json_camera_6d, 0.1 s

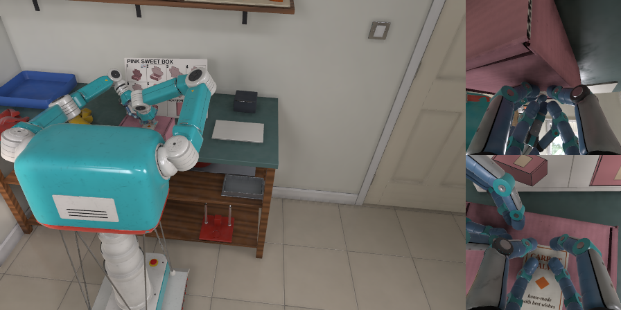R -392 -171 1591, -4 25 97, 71 69 -15, 25, tips 0 -19 123, 20 0 123, 0 19 123, -19 0 123. L -440 -196 1617, 59 80 12, -1 -15 99, 18, tips 0 15 123, 16 0 123, 0 -16 123, -16 0 123. Base. Camera 983, 3 -77 -63
{"right": {"position": [-0.392, -0.171, 1.591], "rotation": [0.702, -0.681, 0.208, 0.711, 0.687, -0.151], "gripper": 0.025, "thumb": [0.000, -0.019, 0.123], "index": [0.020, 0.000, 0.123], "middle": [0.000, 0.019, 0.123], "ring": [-0.019, 0.000, 0.123]}, "left": {"position": [-0.440, -0.196, 1.617], "rotation": [-0.809, 0.582, 0.081, -0.008, -0.149, 0.989], "gripper": 0.018, "thumb": [0.000, 0.015, 0.123], "index": [0.016, 0.000, 0.123], "middle": [0.000, -0.016, 0.123], "ring": [-0.016, 0.000, 0.123]}, "base": [0.000, 0.000, 0.000]}

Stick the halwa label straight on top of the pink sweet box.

{"right": {"position": [-0.389, -0.181, 1.597], "rotation": [0.702, -0.682, 0.205, 0.711, 0.686, -0.155], "gripper": 0.032, "thumb": [0.000, -0.019, 0.123], "index": [0.020, 0.000, 0.123], "middle": [0.000, 0.026, 0.125], "ring": [-0.027, 0.000, 0.125]}, "left": {"position": [-0.440, -0.193, 1.620], "rotation": [-0.811, 0.580, 0.075, -0.011, -0.144, 0.990], "gripper": 0.025, "thumb": [0.000, 0.023, 0.126], "index": [0.020, 0.000, 0.125], "middle": [0.000, -0.016, 0.123], "ring": [-0.016, 0.000, 0.123]}, "base": [0.000, 0.000, 0.000]}
